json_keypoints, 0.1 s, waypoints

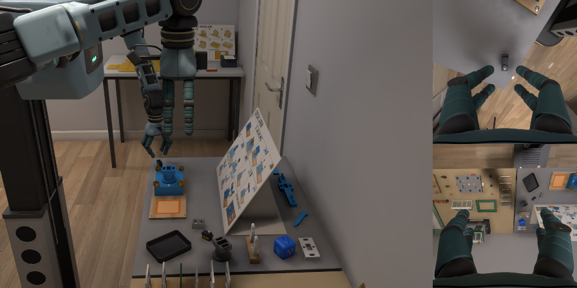R 343 -335 1292, 0 0 -100, 0 100 0, 112, tips 19 -66 131, 19 66 131, -19 66 131, -19 -66 131. L 234 372 861, 0 -1 -100, -90 -44 0, 35, tips 18 26 131, 19 -25 131, -19 -25 131, -19 25 131. Base. Camera 361 -1054 1572, 7 90 -43, 100 -7 2
{"right": {"points": [343.1, -335.6, 1411.9, 342.9, -401.2, 1291.8, 342.8, -269.5, 1292.0], "thumb": [18.6, -65.9, 131.1], "index": [18.6, 65.7, 131.2], "middle": [-18.6, 65.7, 131.2], "ring": [-18.6, -65.7, 131.2]}, "left": {"points": [234.1, 373.3, 980.8, 209.8, 360.3, 860.9, 258.9, 384.1, 860.8], "thumb": [18.4, 25.6, 131.2], "index": [18.6, -25.2, 130.9], "middle": [-18.6, -25.4, 130.7], "ring": [-18.6, 25.1, 130.7]}, "base": [0.0, 0.0, 0.000]}

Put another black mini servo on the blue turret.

{"right": {"points": [342.9, -336.6, 1411.6, 342.8, -402.3, 1291.5, 342.7, -270.6, 1291.8], "thumb": [18.6, -65.8, 131.2]}, "left": {"points": [235.0, 374.6, 979.5, 210.4, 362.5, 859.6, 259.9, 386.1, 859.5], "thumb": [18.4, 26.0, 131.0], "index": [18.6, -25.2, 131.0], "middle": [-18.6, -25.8, 130.7], "ring": [-18.6, 25.4, 130.8]}, "base": [0.0, -0.1, 0.000]}
